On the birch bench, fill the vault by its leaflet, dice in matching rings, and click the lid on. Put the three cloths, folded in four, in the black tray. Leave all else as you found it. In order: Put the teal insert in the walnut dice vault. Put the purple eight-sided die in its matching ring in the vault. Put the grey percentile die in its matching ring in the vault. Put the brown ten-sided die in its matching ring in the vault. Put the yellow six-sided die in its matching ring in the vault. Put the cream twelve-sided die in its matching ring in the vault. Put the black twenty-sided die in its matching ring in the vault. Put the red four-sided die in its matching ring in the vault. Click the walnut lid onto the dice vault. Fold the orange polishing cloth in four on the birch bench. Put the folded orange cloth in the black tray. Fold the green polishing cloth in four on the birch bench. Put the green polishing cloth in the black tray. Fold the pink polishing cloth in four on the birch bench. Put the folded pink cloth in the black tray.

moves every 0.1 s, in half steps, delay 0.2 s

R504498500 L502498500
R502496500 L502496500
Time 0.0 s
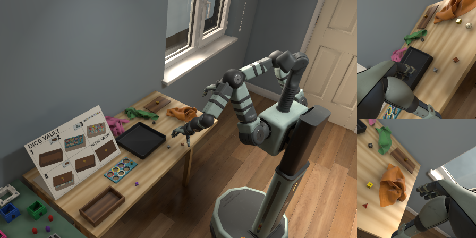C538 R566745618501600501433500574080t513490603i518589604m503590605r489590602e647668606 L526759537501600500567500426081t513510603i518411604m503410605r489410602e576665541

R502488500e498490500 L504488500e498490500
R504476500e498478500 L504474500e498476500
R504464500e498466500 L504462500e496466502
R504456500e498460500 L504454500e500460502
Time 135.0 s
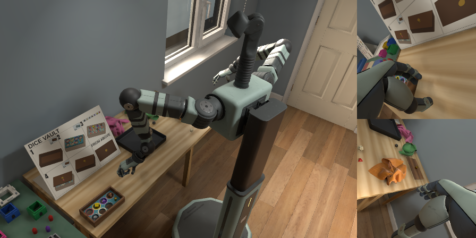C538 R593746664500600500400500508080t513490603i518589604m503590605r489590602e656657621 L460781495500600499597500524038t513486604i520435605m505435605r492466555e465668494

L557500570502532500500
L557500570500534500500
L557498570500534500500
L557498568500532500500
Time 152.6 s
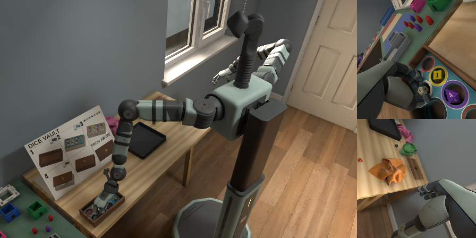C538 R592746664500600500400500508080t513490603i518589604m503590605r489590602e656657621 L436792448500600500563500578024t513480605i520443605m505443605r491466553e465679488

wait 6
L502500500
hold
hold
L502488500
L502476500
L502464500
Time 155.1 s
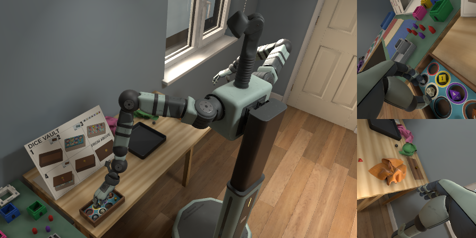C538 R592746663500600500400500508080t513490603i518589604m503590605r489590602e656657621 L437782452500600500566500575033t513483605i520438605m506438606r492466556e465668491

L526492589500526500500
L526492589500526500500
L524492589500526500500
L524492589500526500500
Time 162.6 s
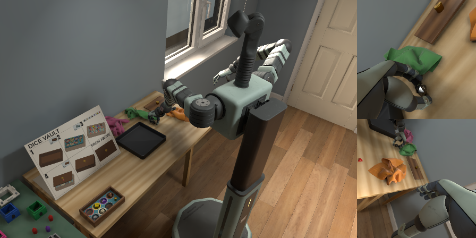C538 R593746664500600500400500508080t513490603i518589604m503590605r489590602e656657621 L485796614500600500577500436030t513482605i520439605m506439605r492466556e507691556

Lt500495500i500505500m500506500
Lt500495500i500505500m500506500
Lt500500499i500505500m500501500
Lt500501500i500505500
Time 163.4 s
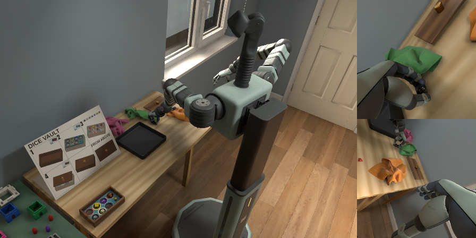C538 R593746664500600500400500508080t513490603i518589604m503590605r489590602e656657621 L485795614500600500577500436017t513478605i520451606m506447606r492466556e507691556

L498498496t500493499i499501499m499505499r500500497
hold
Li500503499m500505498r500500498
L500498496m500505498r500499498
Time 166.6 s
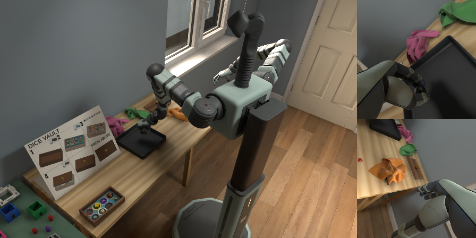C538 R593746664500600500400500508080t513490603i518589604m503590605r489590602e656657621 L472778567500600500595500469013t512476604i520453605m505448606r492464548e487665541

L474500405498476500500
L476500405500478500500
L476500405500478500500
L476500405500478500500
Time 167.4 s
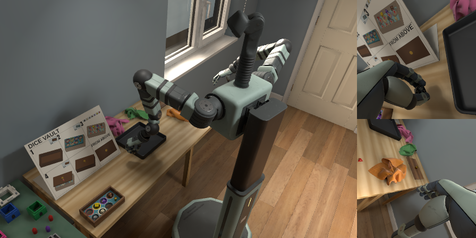C538 R593746664500600500400500508080t513490603i518589604m503590605r489590602e656657621 L461778527500600500600500502013t512476604i520453605m505448606r492464548e474664524

L476500405500478500500
L476500405500478500500
L476500405500478500500
L474500405500478500500
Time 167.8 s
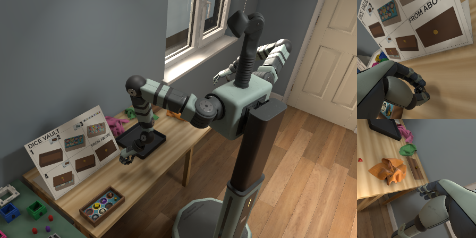C538 R593746664500600500400500508080t513490603i518589604m503590605r489590602e656657621 L456778507500600500598500518013t512476604i520453605m505448606r492464548e469664509

L476500405500478500500
L476498405500478500500
L476498407500478500500
L476500407500478500500
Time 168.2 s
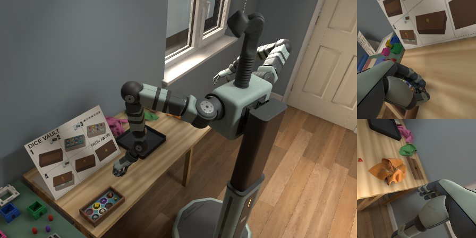C538 R593746664500600500400500508080t513490603i518589604m503590605r489590602e656657621 L451778488500600500594500534013t512476604i520453605m505448606r492464548e467662494

L476500407500478500500
L478508411500480500500
L481522423500484500500
L486534443500488500500
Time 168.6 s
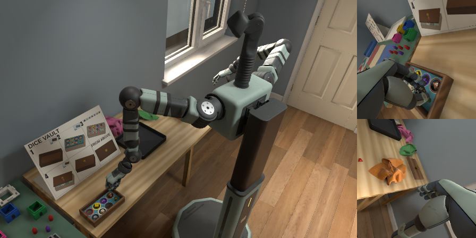C538 R593746664500600500400500508080t513490603i518589604m503590605r489590602e656657621 L445778468500600500587500549013t512476604i520453605m505448606r492464548e467661482

L493538466
L497530484
L500514494
hold
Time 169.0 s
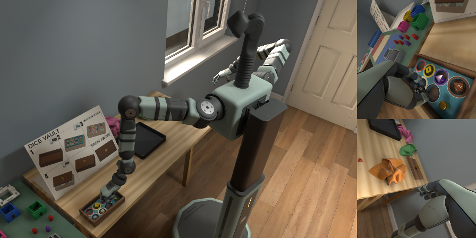C538 R592746663500600500400500508080t513490603i518589604m503590605r489590602e656657621 L442785456501600500583499556013t512476604i520453605m505448606r492464548e467667476

Lt499493499
hold
L502500500
hold
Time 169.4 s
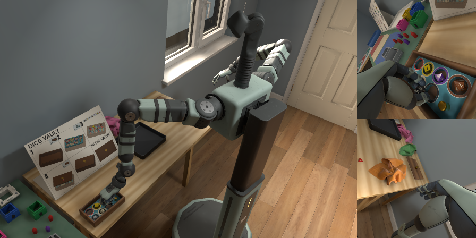C538 R593746664500600500400500508080t513490603i518589604m503590605r489590602e656657621 L442786455500600500583499556013t512476604i520453605m505448606r492464548e467669475

L500502502
L500504504
L500506504
L498506502
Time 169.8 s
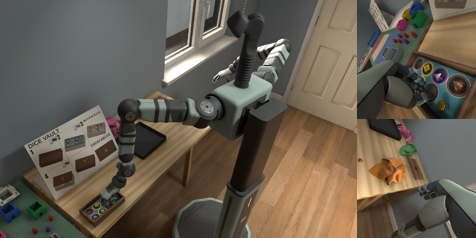C538 R592746664500600500400500508080t513490603i518589604m503590605r489590602e656657621 L442787456500600500583499556013t512476605i520453605m505448606r492464548e467670475

L498506500
L500508500
L502506500
L502504498
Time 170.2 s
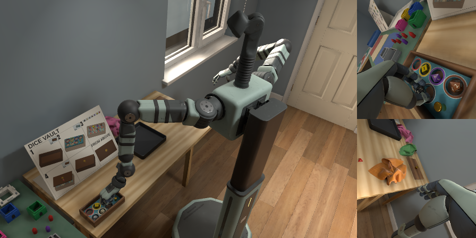C538 R593746664500600500400500508080t513490603i518589604m503590605r489590602e656657621 L441788456500600500583500556013t512476605i520453605m505448606r492464548e466671475

L502504498
L502504500
L502504500
hold
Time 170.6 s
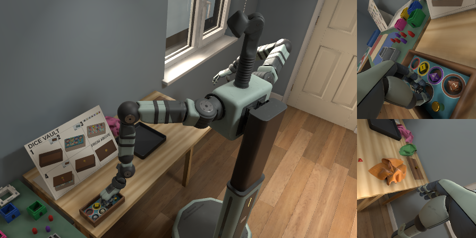C538 R593746664500600500400500508080t513490603i518589604m503590605r489590602e656657621 L441790456500600500583499556013t512476605i520453605m505448606r492464548e466672475

L500504498
L500504498
L502504498
L502504500
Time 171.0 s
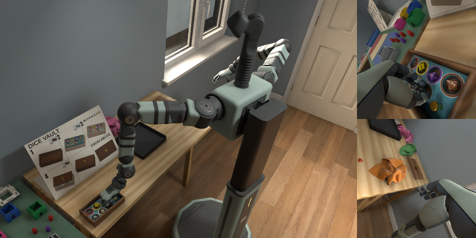C538 R593746664500600500400500508080t513490603i518589604m503590605r489590602e656657621 L441791457500600500583500556013t512476605i520453605m505448606r492464548e466673475

hold
L500502500
L502504498
L502504498
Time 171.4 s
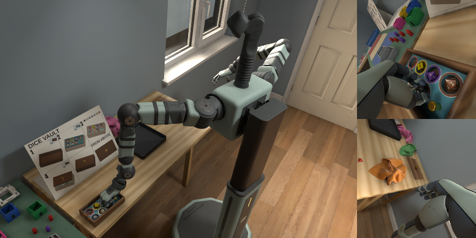C538 R592746664500600500400500508080t513490603i518589604m503590605r489590602e656657621 L441792457500600500583500556013t512476605i520453605m505448606r492464548e466674475

L502498498
hold
L500500498
hold
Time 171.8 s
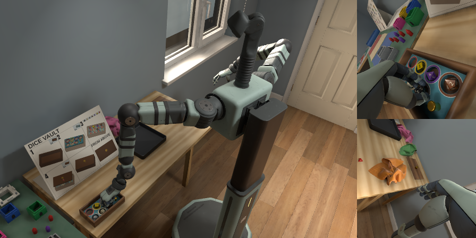C538 R593746664500600500400500508080t513490603i518589604m503590605r489590602e656657621 L441792457500600500583499556013t512476605i520453605m505448606r492464548e466675475

hold
hold
Lt500495499m500504498
L502498498t500499500i500501500m500501500
Lt500501500i500499500m500499500
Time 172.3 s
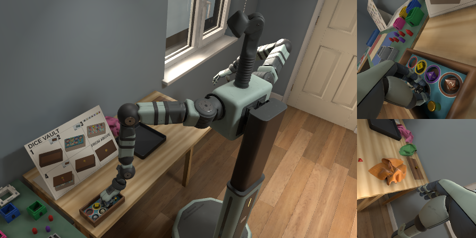C538 R593746664500600500400500508080t513490603i518589604m503590605r489590602e656657621 L441792457500600500583499556013t512476605i520453605m505448606r492464548e466675475

hold
Lt500501500i500498500m500499500
Lt500501500i500498500m500499500
Lt500504500i500496500m500496500
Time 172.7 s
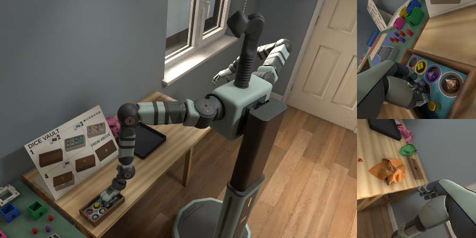C538 R592746664500600500400500508080t513490603i518589604m503590605r489590602e656657621 L441792456500600500583499556016t512478605i520453605m505447606r492464548e466674475

Li500492500m500496499r500501503
Lt501501499r500501504
Lt501498499m500499499r500501505
Lr500501504
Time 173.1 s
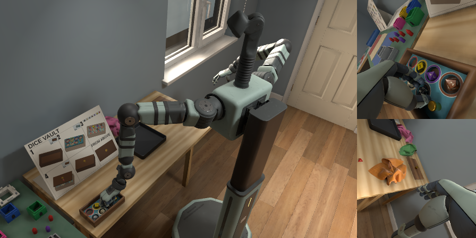C538 R593746664500600500400500508080t513490603i518589604m503590605r489590602e656657621 L441792456500600500583500556024t512481605i520447605m505443606r492465550e466674475

Li500499500r500501503
hold
Lr500500501
hold
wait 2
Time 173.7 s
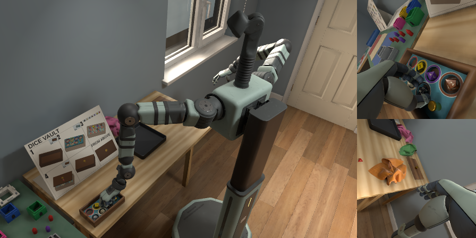C538 R593746664500600500400500508080t513490603i518589604m503590605r489590602e656657621 L441792457500600500583499556024t513479604i520443605m505443605r492466555e466674475

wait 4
L502500500
hold
hold
L502488500
L502476500
L500464500
L502458498
L502462498
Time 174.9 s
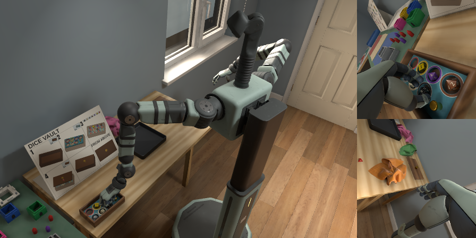C538 R592746664500600500400500508080t513490603i518589604m503590605r489590602e656657621 L441789457500600500583500556024t513479604i520443605m505443605r492466555e466672475

L502474498
L502486498498498500500
hold
L500500500500500500500
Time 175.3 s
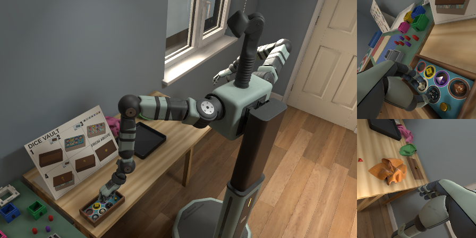C538 R593746664500600500400500508080t513490603i518589604m503590605r489590602e656657621 L442782457500600500583500556024t513479604i520443605m505443605r492466555e467665476

hold
hold
L502498498
R502502498
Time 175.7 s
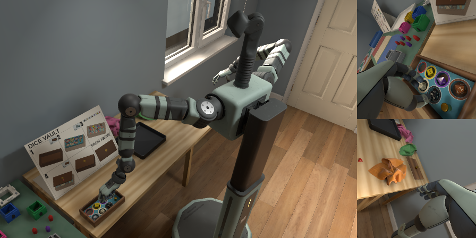C538 R592746664500600500400500508080t513490603i518589604m503590605r489590602e656657621 L441782457500600500582500557024t513479604i520443605m505443605r492466555e467665477

R502510498e498510502 Le502500500
R502518498e498520500 Le504500504
R502524498e498526500 L502498500e504500508
R502526500e498530500 Le506500510
R502532500e498536502 Le508500510
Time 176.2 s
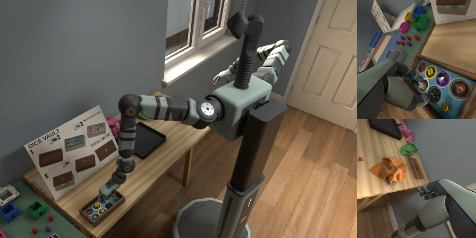C538 R593748663500600500400500508080t513490603i518589604m503590605r489590602e656659621 L441782457500600500582500557024t513479604i520443605m505443605r492466555e467665477

R502536498e500540500 Le510502512
R502538498e500540500 Le510500512
R502540498e498540502 Le512502511
R502540498e498540502 Le514502511
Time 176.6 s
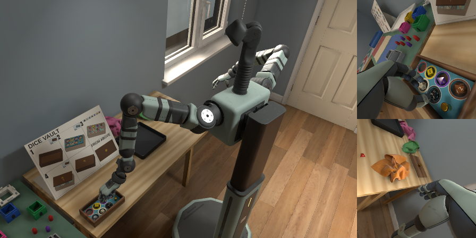C538 R593755664500600500400500508080t513490603i518589604m503590605r489590602e656666621 L442782457500600500582500557024t513479604i520443605m505443605r492466555e469665479

R502536498e498540500 Le514504511
R500532498e498536500 Le514504509
R500528498e498530502 Le512504507
R502524498e498524502 L500500498e510504506
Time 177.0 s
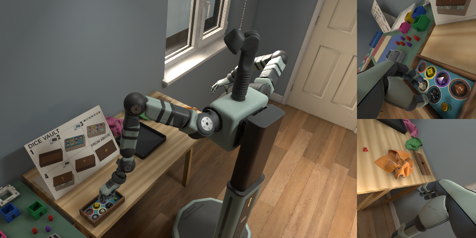C538 R593764664500600500400500508080t513490603i518589604m503590605r489590602e656675621 L442782457500600500582500557024t513479604i520443605m505443605r492466555e472665481

R502516500e498518502 Le506504504
R502508498e500510500
hold
hold
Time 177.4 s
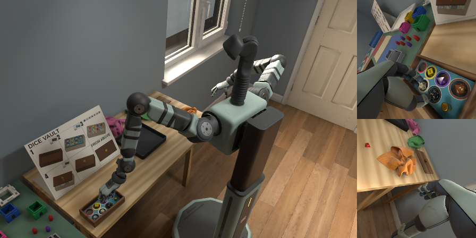C538 R593769664500600500400500508080t513490603i518589604m503590605r489590602e656680621 L442782457500600500582500557024t513479604i520443605m505443605r492466555e474666482

hold
hold
B501497500
B503487500
B506472500
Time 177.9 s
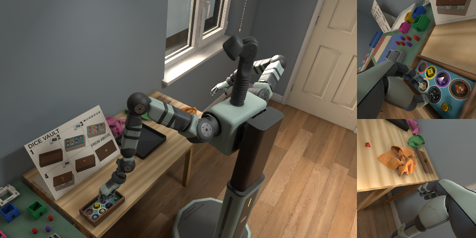C538 R593769663500600500400500508080t513490603i518589604m503590605r489590602e656681621 L441782457500600500582500557024t513479604i520443605m505443605r492466555e475666482

B509458500
B511449499
B511446499
B511449500
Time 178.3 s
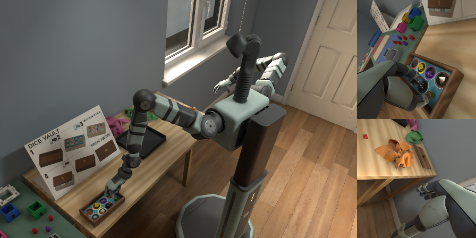C538 R600769674500600501400500508080t513490603i518589604m503590605r489590602e662681629 L449782467501600500582500557024t513479604i520443605m505443605r492466555e481666491

B509458500
B506471500
B503487500
hold
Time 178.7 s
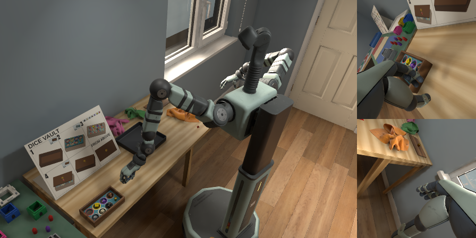C538 R613770692500600500400500508080t513490603i518589604m503590605r489590602e675681647 L462781485500600499582500557024t513479604i520443605m505443605r492466555e493666509

hold
hold
hold
hold
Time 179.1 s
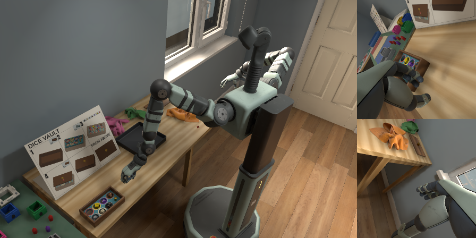C538 R613769692500600500400500508080t513490603i518589604m503590605r489590602e677680650 L462782485501600500582500557024t513479604i520443605m505443605r492466555e495666511

hold
hold
hold
hold
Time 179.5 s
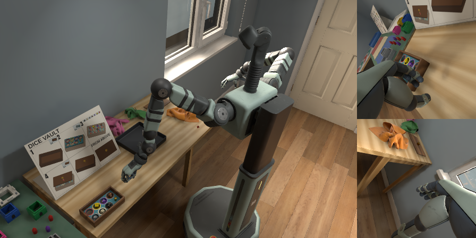C538 R614770693500600500400500508080t513490603i518589604m503590605r489590602e677681650 L462781486500600500582500557024t513479604i520443605m505443605r492466555e495666511

hold
L505496520500508500500t500504500i500496500m500496500
L508496544500516500500t500505500i500494500m500495500
L511494568500526500500i500495500
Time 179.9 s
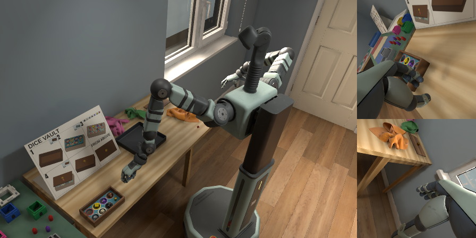C538 R613769692500600500400500508080t513490603i518589604m503590605r489590602e677681650 L462782486500600500583500556024t513479604i520443605m505442605r492466555e495666511

L514494581500530500500
L514494587500534500500
L514494589500534500500
L514492589502534500500
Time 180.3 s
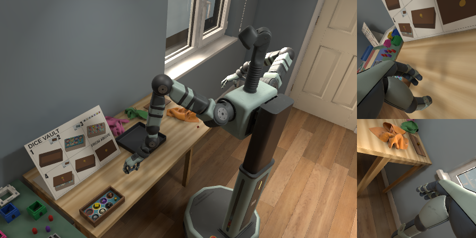C538 R613769693500600500400500508080t513490603i518589604m503590605r489590602e677681650 L464781501500600499592500539033t512484604i520438605m505438605r492466555e496664517

L514492589502534500500
L514492589502534500500
L516494589500534500500
L522494587500534500500
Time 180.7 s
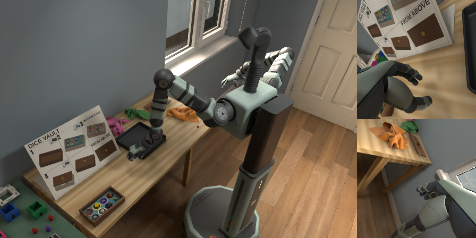C538 R613769693500600500400500508080t513490603i518589604m503590605r489590602e677681650 L467779521500600500599500515034t512484604i520437605m505438605r492466555e498662524

L528494587500534500500
L538496584502534500500
L546496582502532500500
L550496582500532500500
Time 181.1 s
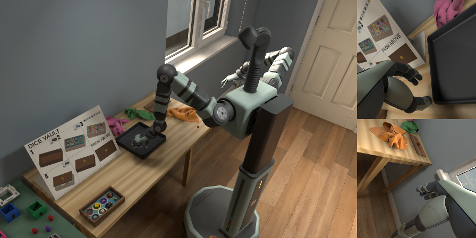C538 R613769693500600500400500508080t513490603i518589604m503590605r489590602e677681650 L472778540500600499599500490034t512484604i520437605m505438605r492466555e500660533

L552498582500532500500
L550498582500534500500
L550498582502534500500
L550496582502532500500
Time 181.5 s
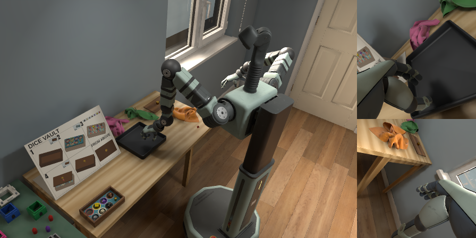C538 R613770693500600500400500508080t513490603i518589604m503590605r489590602e677681650 L483778558500600499594500466034t512484604i520437605m505438605r492466555e505660544

L552496580500532500500
L555498576500528500500
L563500569500524500500
L575502559502518498500
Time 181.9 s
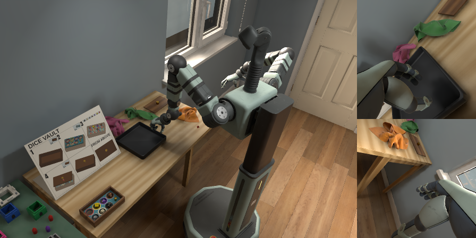C538 R613770693500600500400500508080t513490603i518589604m503590605r489590602e677681650 L493777575500600500583500445034t512484604i520437605m505438605r492466555e511659555

L582504548502512498500
L584504544500508500500e577512565
L586506544500508500500e560518549
L586506542500508500500e534522535
